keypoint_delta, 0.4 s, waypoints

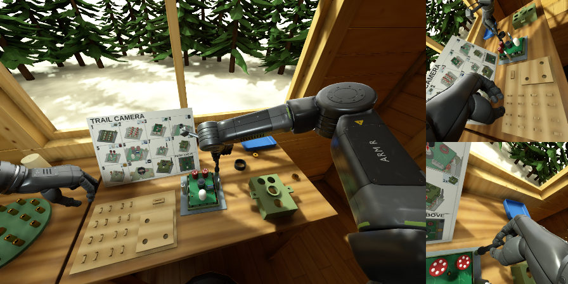R 23 451 425, -1 100 0, 41 0 91, 1, tips 14 35 124, 16 57 126, 7 45 63, -10 43 56, -22 42 51. L -362 393 209, -1 100 0, -73 -1 -68, 13, tips 15 -33 125, 24 -61 126, 7 -61 126, -10 -41 66, -22 -39 59. Base. Camera 565, 1 65 76, 100 -1 0

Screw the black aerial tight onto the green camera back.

R498501499492499515507499484t505512497i502488496m500500500r500500500l500500500 L499500500504499503498499497t500500500m500500500r500500499l500500500 B500500500
